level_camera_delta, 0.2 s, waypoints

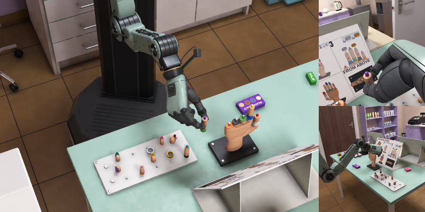R 155 1351 976, 66 71 -25, -36 0 -93, 3, tips 20 41 148, 22 73 150, 8 54 76, -13 52 68. Base. Camera 1562, 1 79 61, 100 -1 0

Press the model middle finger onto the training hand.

R531484509500481500497t501511496i501490496m500499500r500500500
